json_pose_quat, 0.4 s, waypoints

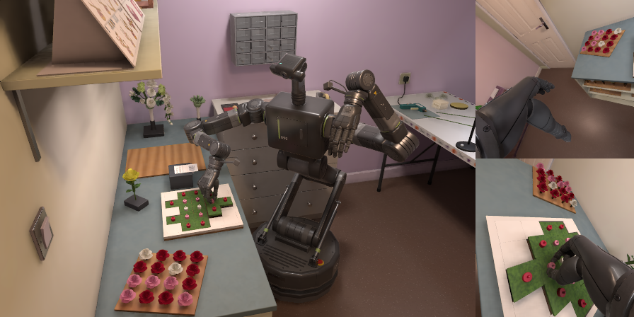R 516 -179 53, -1 4 -100, 100 -3 -1, 4, tips 16 33 124, 16 59 125, 6 45 63, -10 43 56, -22 42 51. L 453 330 420, 0 0 -100, -100 0 0, 96, tips 15 12 123, 21 -106 124, 4 -106 125, -13 -107 122, -28 -104 102. Base. Camera 1548 667 973, -73 -50 -48, -55 83 -3
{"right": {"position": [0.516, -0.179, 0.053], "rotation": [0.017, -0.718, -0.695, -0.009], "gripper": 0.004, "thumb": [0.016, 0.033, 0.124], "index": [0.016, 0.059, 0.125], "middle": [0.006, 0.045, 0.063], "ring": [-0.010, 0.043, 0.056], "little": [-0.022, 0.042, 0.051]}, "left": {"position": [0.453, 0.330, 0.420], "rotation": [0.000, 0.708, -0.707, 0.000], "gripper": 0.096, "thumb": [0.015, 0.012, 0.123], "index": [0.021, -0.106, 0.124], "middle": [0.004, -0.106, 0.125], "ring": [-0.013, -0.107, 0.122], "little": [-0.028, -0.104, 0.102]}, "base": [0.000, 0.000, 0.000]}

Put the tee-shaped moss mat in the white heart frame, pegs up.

{"right": {"position": [0.516, -0.179, 0.037], "rotation": [0.017, -0.719, -0.695, -0.008], "gripper": 0.000, "thumb": [0.017, 0.045, 0.121], "index": [0.017, 0.048, 0.122]}, "left": {"rotation": [-0.001, 0.708, -0.707, 0.000]}}
